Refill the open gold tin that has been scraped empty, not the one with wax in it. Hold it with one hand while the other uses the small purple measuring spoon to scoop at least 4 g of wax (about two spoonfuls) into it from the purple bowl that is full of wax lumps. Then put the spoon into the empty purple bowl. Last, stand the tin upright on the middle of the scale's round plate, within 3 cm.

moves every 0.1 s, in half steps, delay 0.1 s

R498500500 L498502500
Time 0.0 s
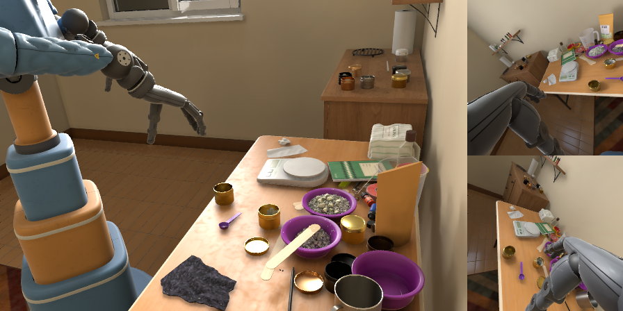C525 R455589470500600500591500541096t517487622i529606624m506607625r482607621e379515410 L411575543500600500409500459096t517513622i529394624m506393625r482393621e342537597

hold
Lr501511502
Lr504542495
Lr505564468
Lr504554450
Lr501527455
hold
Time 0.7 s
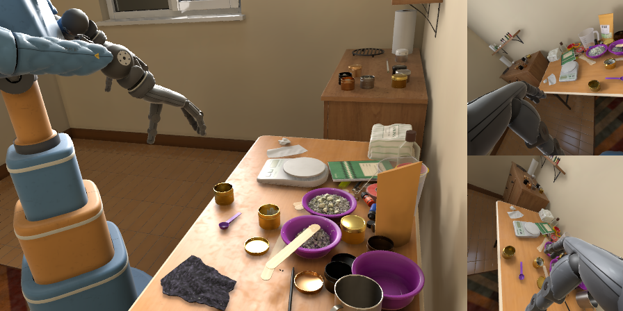C525 R455589470500600500591500541096t517487622i529606624m506607625r482607621e379515410 L411575543500600500409500459096t517513622i529394624m506393625r487459584e342537596

Lr500501492
Lr500500495
Rm500498500 Lr500499496
Rm500481499r501490501
Rm500456486r504458495
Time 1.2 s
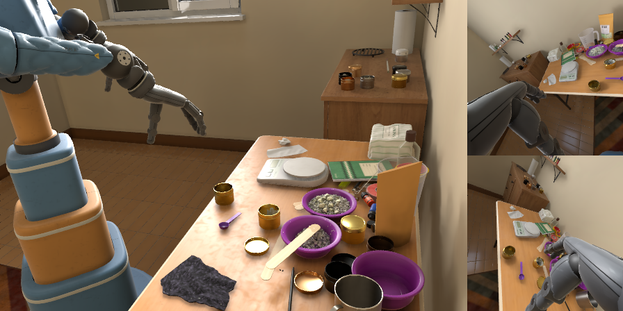C525 R455589470500600500591500541096t517487622i529606624m506607625r482607621e379515410 L411575543500600500409500459096t517513622i529394624m506393625r487461568e342537596

Ri500499500m500444464r505436468
Rm500456457r504446448
Rm500479467r501474452
hold
Rm500498493r500500492
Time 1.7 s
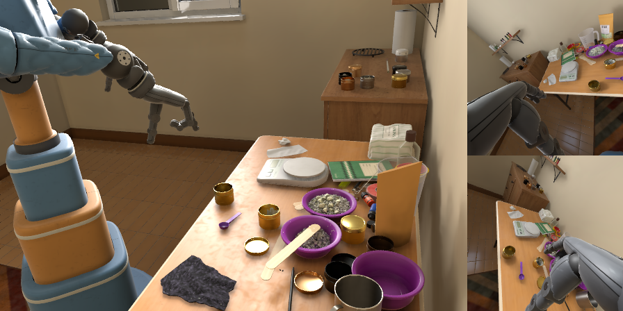C525 R455589470500600500591500541071t517487622i529605624m506545583r487540576e379515410 L411575543500600500409500459096t517513622i529394624m506393625r487460567e342537596

Ri500499501m500500495r500500497 Lt500499500
R498496502500494500500t500506502i499489502 L504498501496500499500t500494502i499506501m500506500
R503488505500484500500t500511502i498483500 L518496498491502496500t500489502i499511501m500511500
R510476510502468500500t500512502i499486499 L538492494484504493500t500488503i500505502m500506501r500500499
R515464513504452499500t500511500i499490493 L555488490476504491500t500499500i500501500m500501500
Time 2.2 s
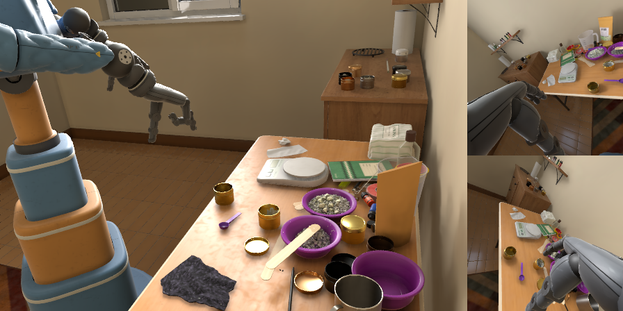C525 R455588470500600500589500547061t517492623i528595625m506544575r487540567e382512408 L413574542501600497409500459092t517508623i528400625m506398625r487460567e342537597

R517460513504448501500t500510495i499490487 L561486489471504490500t500499500i500502500m500503500
R517464511504452501500t500509491i499489486 L555488490473504489500t500491501i499507500m500507499r500500499
R514466509502456502500t500511485i499490490 L549488491475504489500t500498500i500498499m500503500r500500501
R512466508502458502500t500511487i499490496 L547488492477504491500t500500499i500496498m500501500r500500501e520490508
R514464509502456502500t500511492i499493499 L551488491477504491500i500498498e524488507
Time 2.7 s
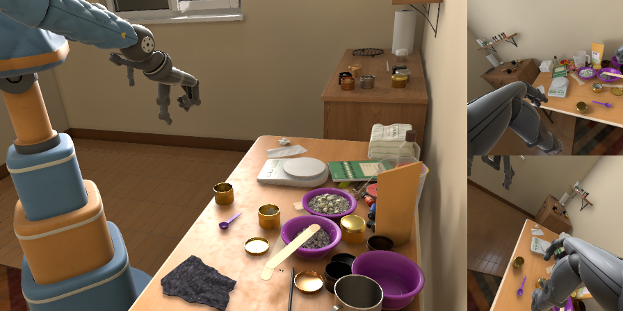C525 R460578473499600502560499580034t517510616i527576610m506544575r487540566e403492403 L429571538509596473407498463075t517498625i528407626m506406624r487460566e346535599

R517462513503450503500t500510497i499495500 L557488490473504489500t500493501i500502500m500505500r500500499e525488503
R518456517505442503500t500505499i500496500 L567488488469504488500t500501500i500499500m500499500r500499500e527488500
R520448518505434503500t500503500 L577484485464506487500i500500499m500499500r500499500
R523444520503428503500t500501500 L584482484462506486500i500500499r500500501
R525440521503424503500t500502500 L588482483460506484500
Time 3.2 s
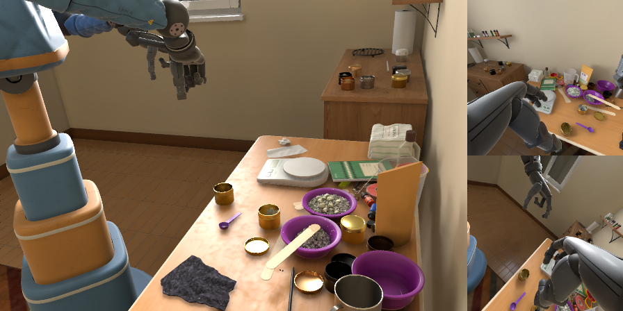C525 R465566476495600504513497599017t517522608i526567609m506544575r487540566e411493408 L447566534515584448405498468079t517500624i528404625m506405625r487459567e353532599

R523444520501426506500t500504500 L586484483460506484500
R520450516499432506500t500502499i500498499 L578486483464506485500e569452497
R515460513499446504500t500501500i500500501 L563488486473504489500e571444505
R510472510498464502500t500501499i500498499 L540492495482502494500e554454505
R503486505498480500500t500501500i500501500 L520496500489500496500e531470501
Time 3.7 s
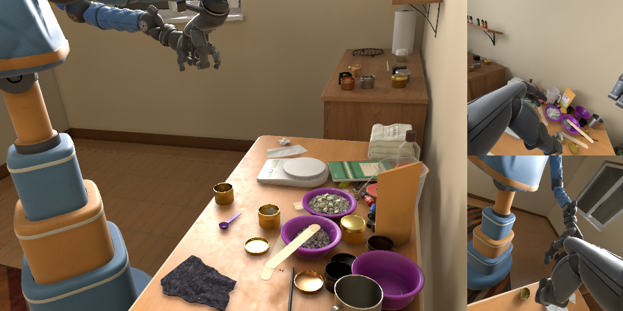C525 R472552481489599501452494587013t517525607i526566609m506544575r487540566e427498426 L470561528520560422403499474081t517502624i528404624m506405625r487460567e370522597

L506498501495500497500
L498500500
R496500501500500500500
hold
hold
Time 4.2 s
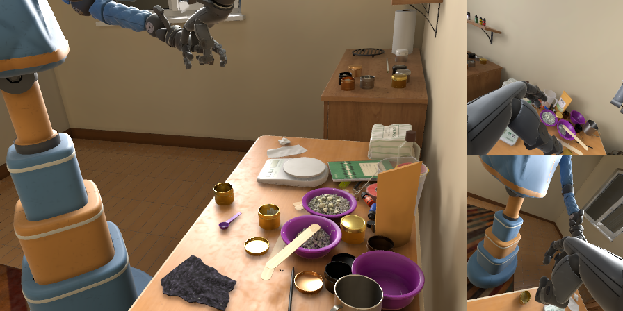C525 R473550481488599499444494582013t517526607i526566609m506544575r487540566e429497429 L473560527521555419403500475081t517502624i528404624m506405625r487460567e373518597

hold
hold
R494500501 L494500501
R494502501 L492500502
R494502501 L494502501
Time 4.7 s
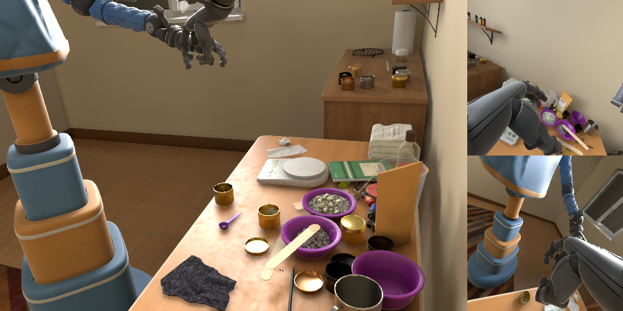C525 R473550482488599499444494582013t517526607i526567609m506544575r487540566e429497429 L473560528521555419403500475081t517502624i528404624m506405625r487460567e373518598

hold
hold
hold
R496504501 L496504501
R496510501e501514506 L496510501e499512496
R496518501e501526506 L496518501e497524495
